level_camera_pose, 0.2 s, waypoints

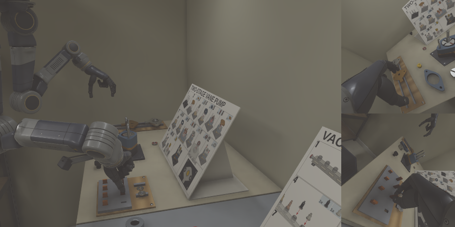R -150 416 713, 24 96 13, -22 -8 97, 0, tips 15 37 125, 17 54 126, 6 43 75, -10 40 66, -22 39 59. L -325 257 1261, 1 100 0, -97 1 -23, 81, tips 15 1 124, 24 -95 126, 7 -95 126, -10 -40 66, -22 -39 60. Base. Camera 1308, -1 27 96, 100 2 0
R462604428524596513478492597000t500500500i500500500m500500500r500500500l500500500 L419564565501600500403501477081t500500500i500500500m500500500r500500500l500500500 B500500500

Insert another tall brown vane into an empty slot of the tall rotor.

R462599428524596513478492597001t501512495i502488495m500500494r500500495l502501496 L419564565501600500402501478081t500501500i500499500l501500499 B500500499
